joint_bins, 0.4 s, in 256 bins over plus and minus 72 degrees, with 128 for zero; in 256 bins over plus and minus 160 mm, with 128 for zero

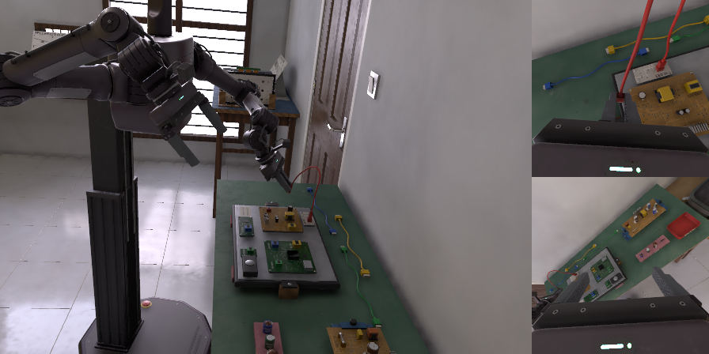R joints 88 136 -51 134 -72 29 -53, 307 -456 451, 64 8 -76, -27 -91 -32, 110. L joints 51 39 -79 114 -65 -69 131, 476 107 122, 62 7 -78, -12 -98 -18, 13. Torso joints 830. Base. Camera 501 -1323 768, -7 92 -40, 99 11 9

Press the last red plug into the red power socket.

128 128 128 128 128 128 128 255 116 111 116 128 139 88 157 0 128 128 128 128
